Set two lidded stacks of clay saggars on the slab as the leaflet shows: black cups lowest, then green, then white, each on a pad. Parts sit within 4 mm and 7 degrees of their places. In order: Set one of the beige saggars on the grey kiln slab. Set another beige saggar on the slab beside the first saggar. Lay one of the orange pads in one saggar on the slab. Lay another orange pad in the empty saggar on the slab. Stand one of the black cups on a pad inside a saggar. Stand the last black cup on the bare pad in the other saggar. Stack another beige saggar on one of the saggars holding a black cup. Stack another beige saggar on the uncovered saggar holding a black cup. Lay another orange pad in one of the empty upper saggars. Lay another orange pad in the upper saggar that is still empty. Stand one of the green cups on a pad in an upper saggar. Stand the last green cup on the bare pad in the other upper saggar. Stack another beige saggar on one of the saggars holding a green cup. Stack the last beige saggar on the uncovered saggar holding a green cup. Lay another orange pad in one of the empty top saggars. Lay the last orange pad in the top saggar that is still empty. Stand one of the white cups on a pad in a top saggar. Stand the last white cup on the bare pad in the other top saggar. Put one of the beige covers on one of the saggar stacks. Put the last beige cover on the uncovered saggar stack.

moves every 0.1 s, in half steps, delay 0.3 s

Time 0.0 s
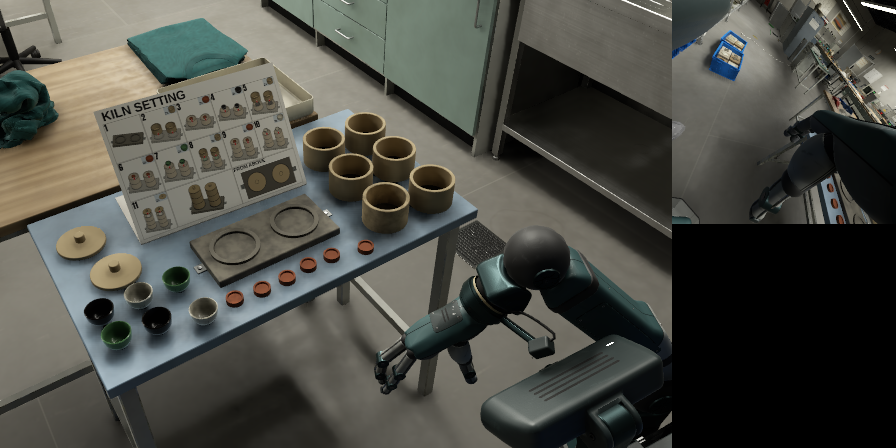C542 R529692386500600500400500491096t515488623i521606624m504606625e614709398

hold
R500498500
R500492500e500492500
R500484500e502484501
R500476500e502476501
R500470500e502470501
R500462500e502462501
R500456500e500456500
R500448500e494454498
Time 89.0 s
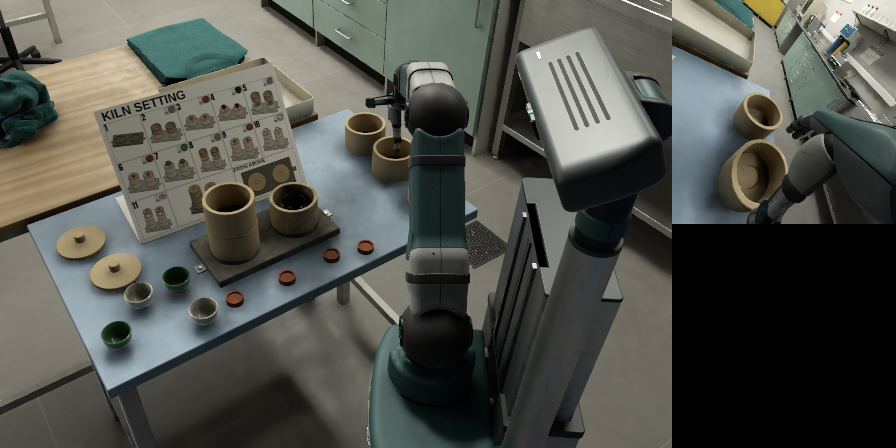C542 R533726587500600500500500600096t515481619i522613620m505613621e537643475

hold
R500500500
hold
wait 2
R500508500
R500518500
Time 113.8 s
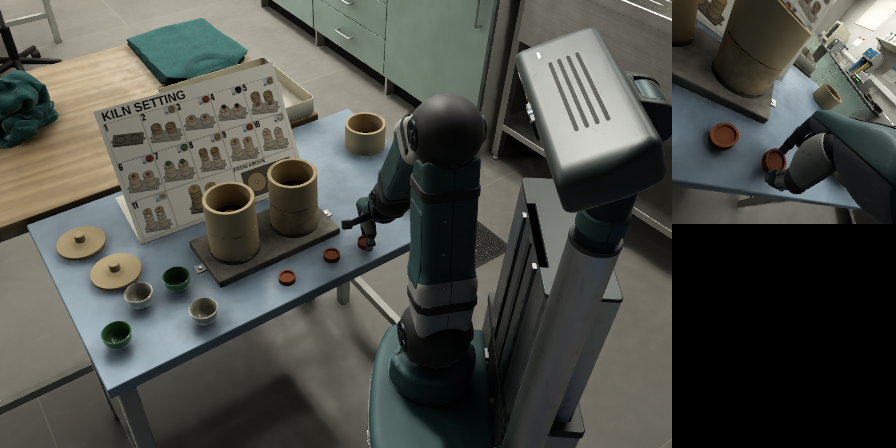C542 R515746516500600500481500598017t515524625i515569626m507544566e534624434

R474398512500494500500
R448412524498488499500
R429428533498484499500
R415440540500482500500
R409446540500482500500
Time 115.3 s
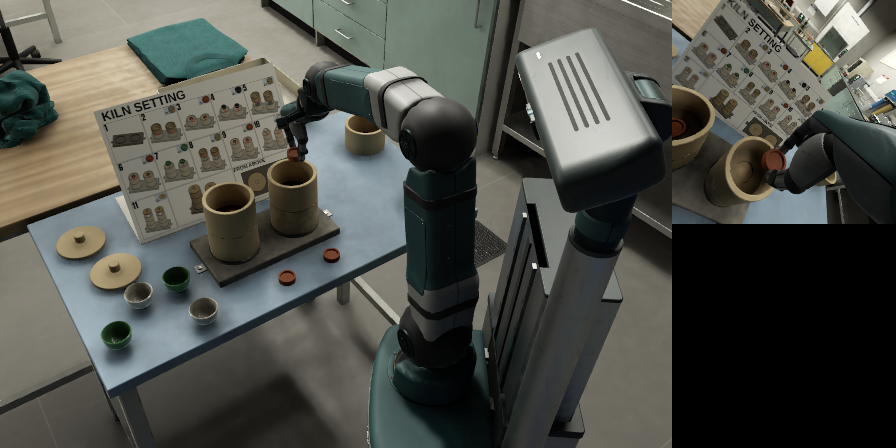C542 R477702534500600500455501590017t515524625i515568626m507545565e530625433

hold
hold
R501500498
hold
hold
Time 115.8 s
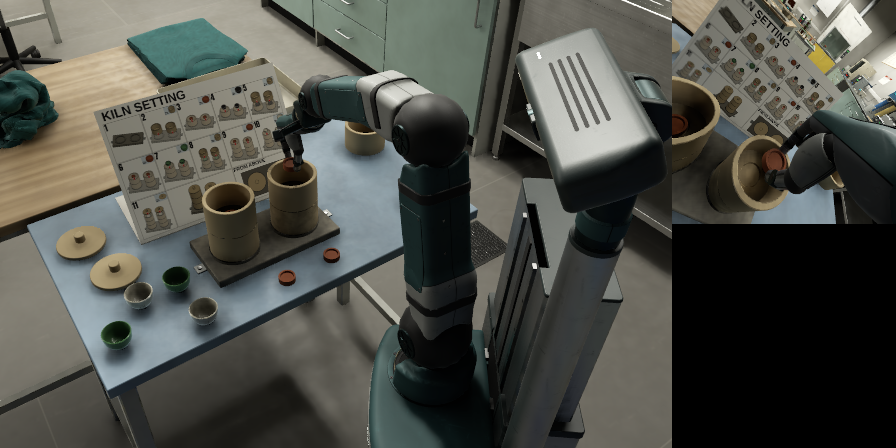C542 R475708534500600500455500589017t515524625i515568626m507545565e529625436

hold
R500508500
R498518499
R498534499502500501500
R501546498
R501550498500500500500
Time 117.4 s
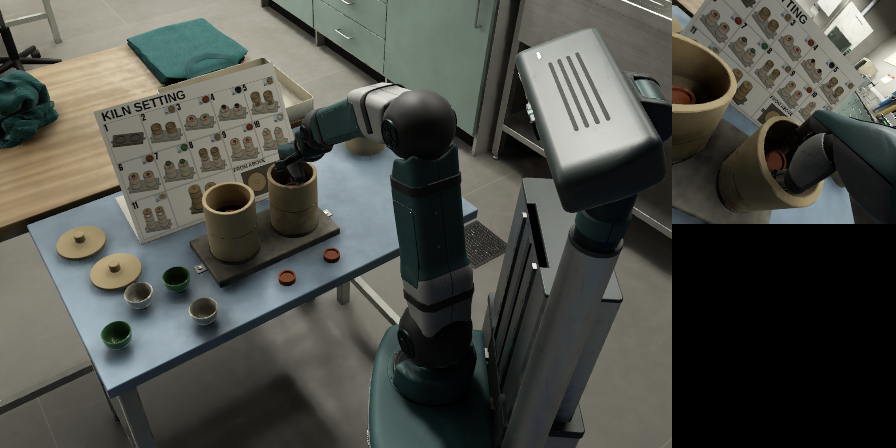C542 R475725534500600500455500589018t515524625i515569626m507545565e526627442

Rt500500499i500501500m500499504
Rm500499505
Rt500501500
hold
R500498500
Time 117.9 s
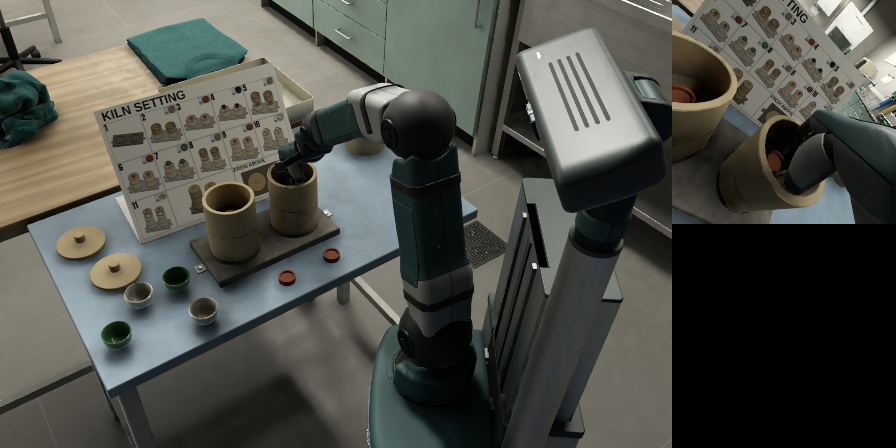C542 R475725534500600500455500589021t515522625i515571626m507545565e526627442

R500494500
R500490500m500500502
R500486500
R500482500
R500476500m500500502
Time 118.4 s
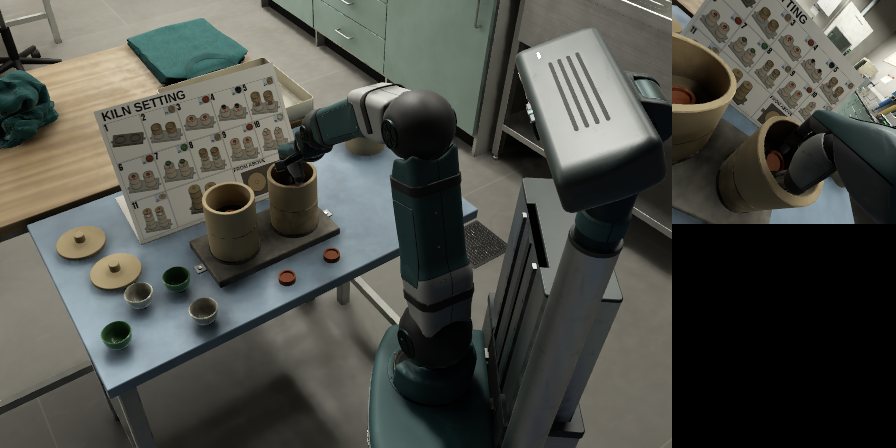C542 R475724534500600500455500589020t515523625i515572626m507544569e526627442

R500458500
R500440500t500495500i500504500m499500502
R495426495500498500500t500484500i500516500m499500502
R488424491500496500500t500484500
R473438478500492500500m500500501
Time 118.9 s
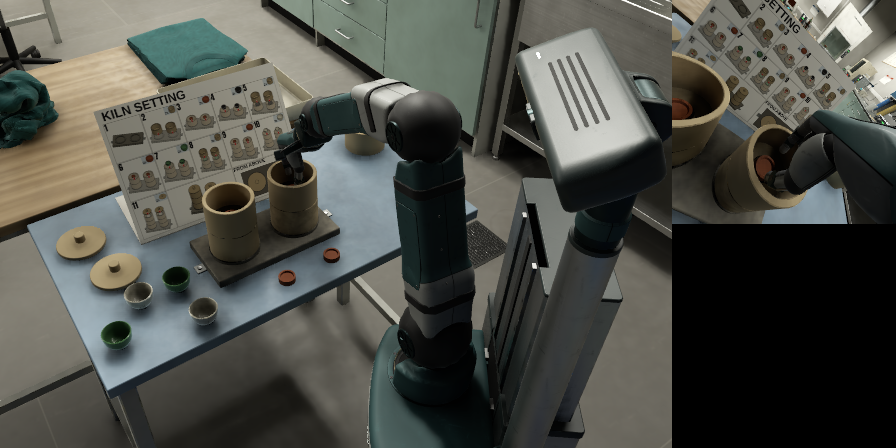C542 R475717534500600500455500589020t515523625i515572626m507544572e527626440

R455460465500488500500
R437486450500482500500
R423504438500478500500
R415514430498476499500
R411516429498476499500
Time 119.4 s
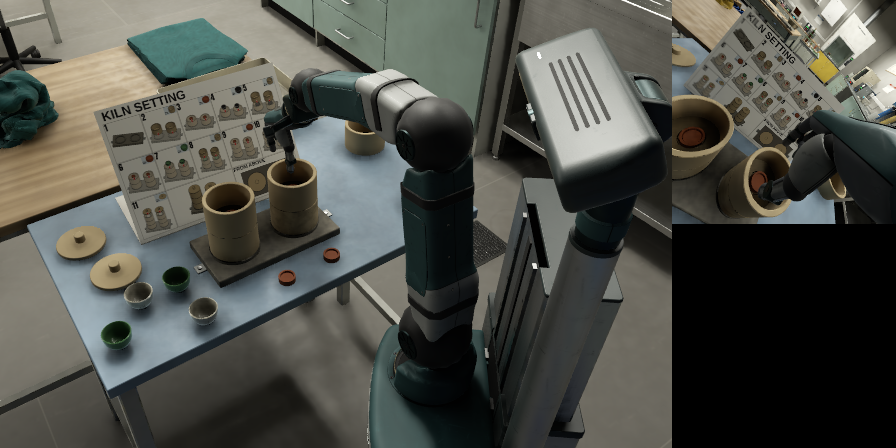C542 R470702530500600500450500587043t515507625i515587626m506544574e530625433

R409518428499476502500
R408518426499476502500
R408516424499476502500
R408516426500476500500
R408516426500476500500
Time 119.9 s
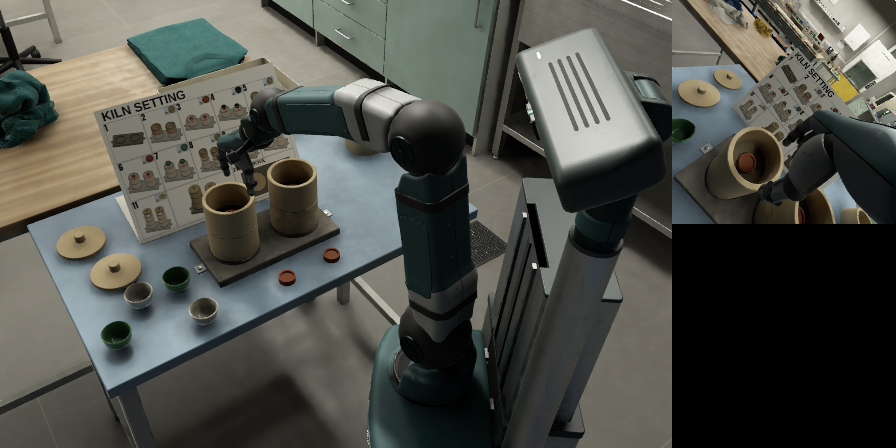C542 R449705513500600500433500574044t515506625i515587626m506544574e527625432

R410518427500476500500
R420528433499480502500
R434542445499484502500
R454562463499490502500
R473578476500494500500
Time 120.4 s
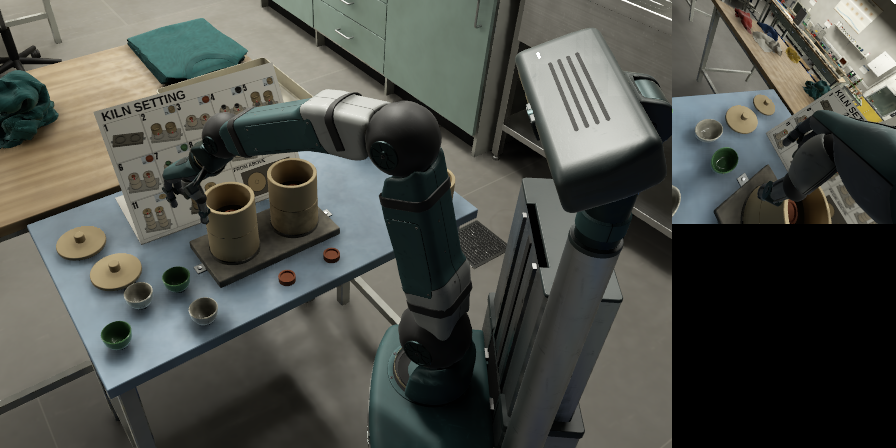C542 R427709496501600501418500558044t515506625i515587626m506544574e520626433

R487580488
R495570495
R499558498
R501544498
R501532498
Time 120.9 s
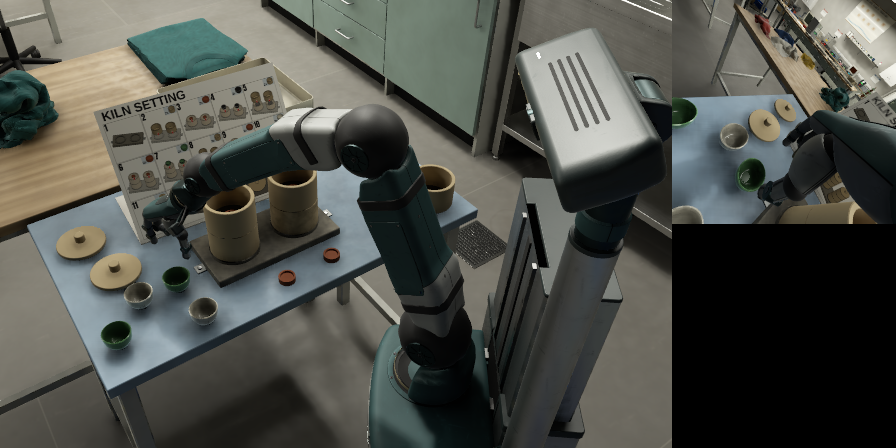C542 R416727487500600500414500550044t515506625i515587626m506544574e510629437

R500518500
R500508500
R500502500
R500500500500500500500
hold
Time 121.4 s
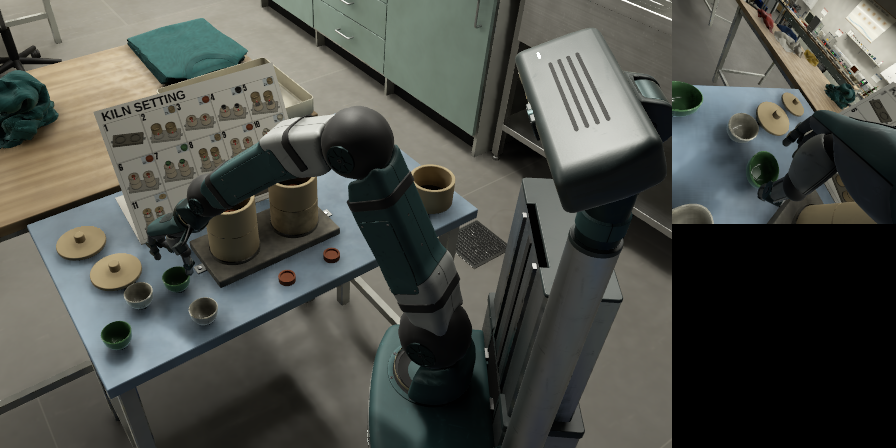C542 R416736487500600500414500550044t515506625i515587626m506544574e505632439

hold
R500508500
R500520500
R498532499
R498536499
R500532500
R500520500t500506500i500496500
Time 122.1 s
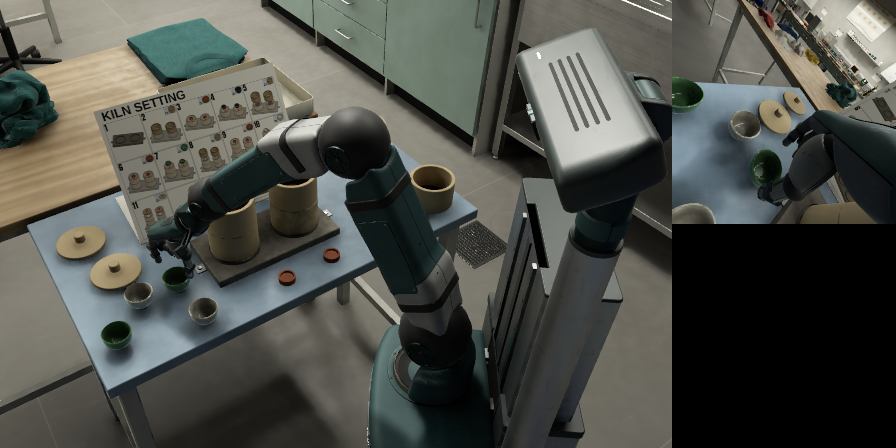C542 R416738487500600500414500550044t515506625i515587626m506544574e504632440

R502512501t500512500i500490500
hold
R500502500t500510500i500490500
Rt500500499
Rt500502499i501494499m500500499
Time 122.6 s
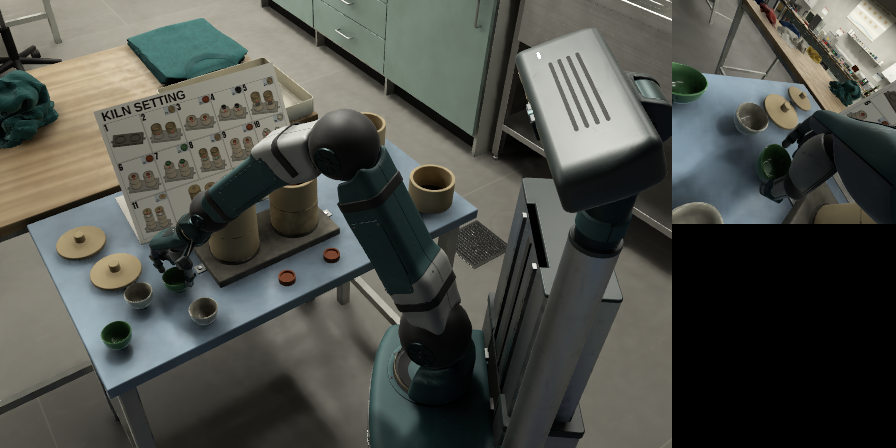C542 R416745487500600500414500550034t515513625i515581626m506544574e501634442

Rt501507499i502490498m500500497
Rt501513499i501488498
Ri501490498m500500497
Rt501516498i501488498m500500497
R500496500i501487498m500500497
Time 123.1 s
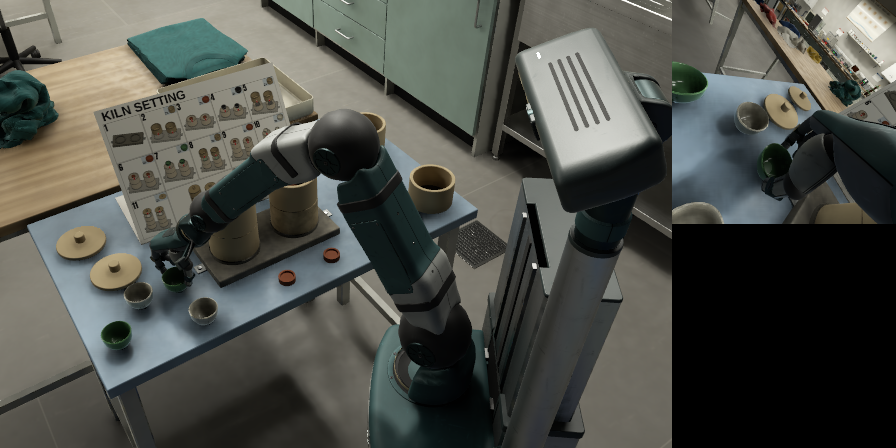C542 R416745487500600500414500550031t515514624i516576625m506544572e500634442

R500492500m500500497
R500486500t501514498m500500497
R500478500
R500460500m500500497
R500440500
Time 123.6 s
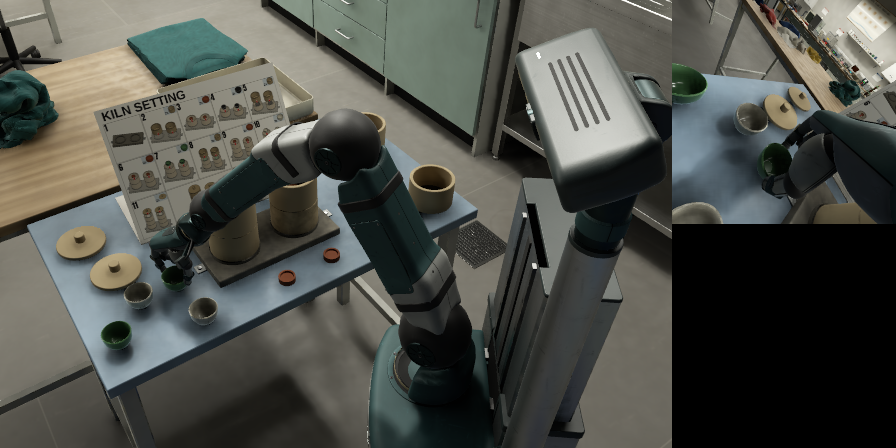C542 R416744487500600500414500550030t515516624i515577625m506544568e501634442

R500416500
R500400500m500501498
R502392501
R507392506500502500500
R520400520500506500500
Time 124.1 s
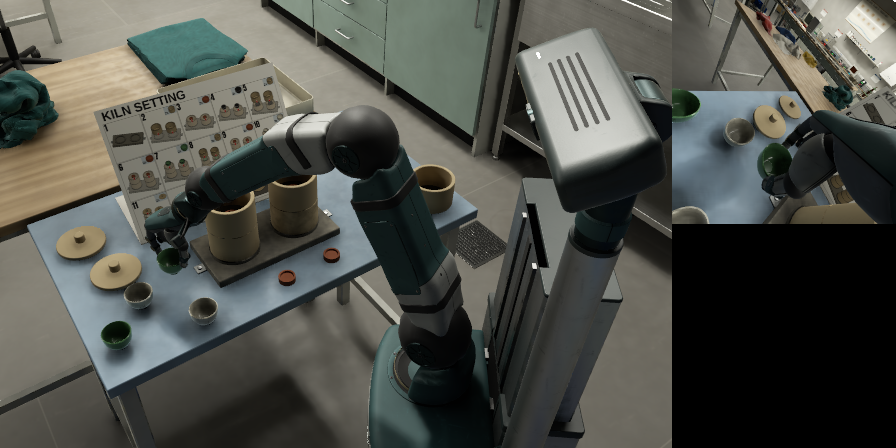C542 R416729487500600500414500550030t515516624i515577625m506544565e507631438

R534410534500510500500
R553428551500516500500
R564442562500518500500
R569452568501520498500
R566456565501520498500
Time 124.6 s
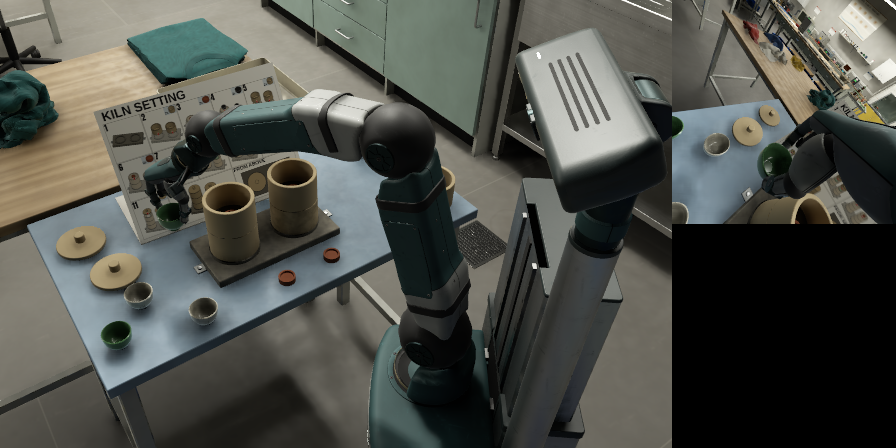C542 R421704492500600500416499555030t515516624i515577625m506545563e518626433

R561466559500518500500
R553480551500516500500
R543502542501512498500
R533524533501508498500
R522536520
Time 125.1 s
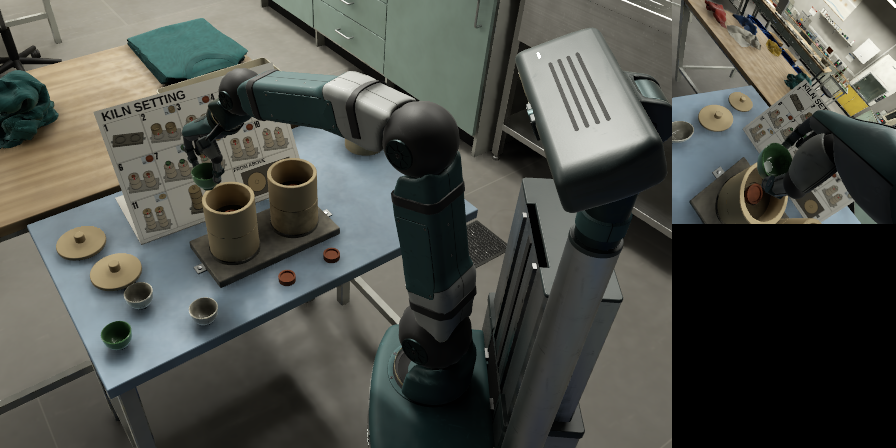C542 R437692507499600500427499568030t515516624i515577625m506545563e525625431

R512538509500502500500
R505530505
R501520502
R500508500500500500500
hold
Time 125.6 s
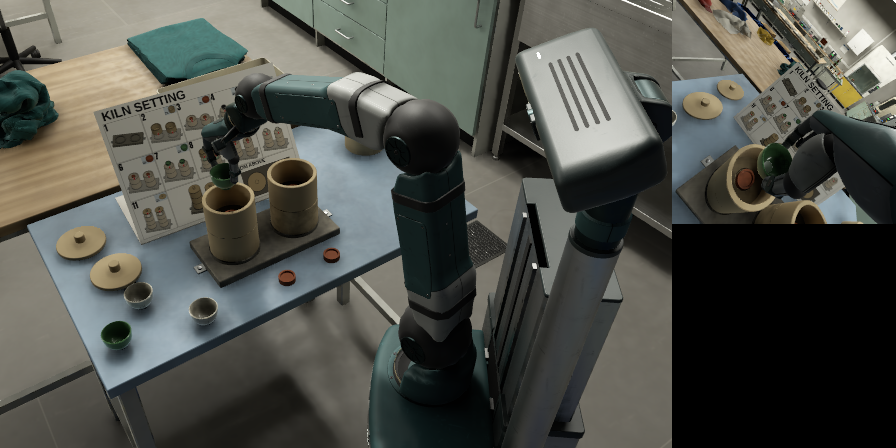C542 R443699512500600500431500572030t515516624i515577625m506545563e525625432

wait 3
R502508501
R502520501
R502536501
R500548500
R500552500
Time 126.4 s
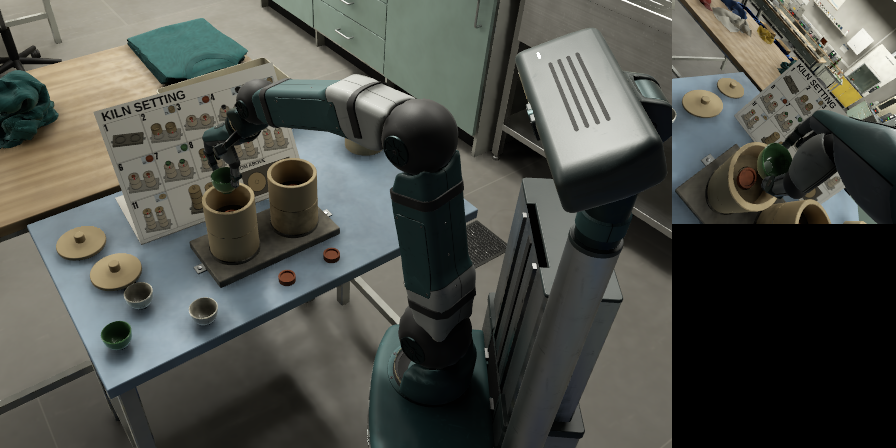C542 R443701513500600500431500572030t515516624i515577625m506545563e525625433

R500548500
R502538501
R500528500
R500522500
R500514500
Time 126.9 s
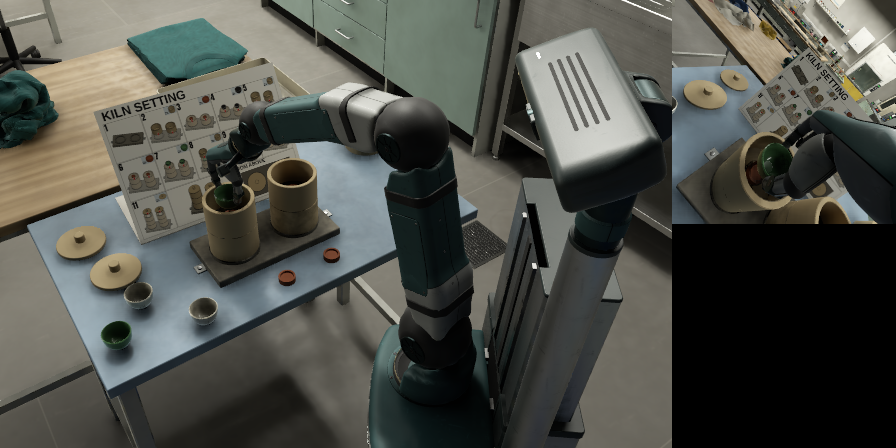C542 R443712513500600500431500572030t515516624i515577625m506545563e522626436

R500506500
R500502500
hold
hold
Rt500507499i501493499
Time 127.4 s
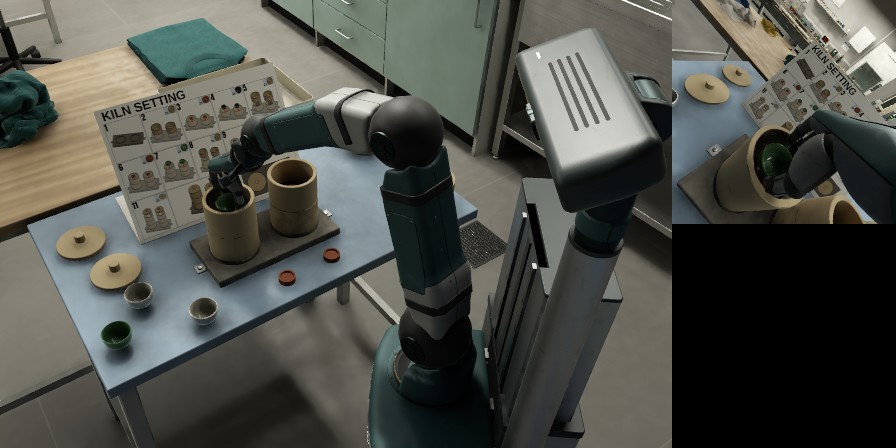C542 R443718513500600500431500572030t515516624i515577625m506545563e521626437

R500498500t499500500i500500501
R500496500t500498500i500502500
R500494500t500496500i500504500
R500492500
R500488500
R500484500
R500482500
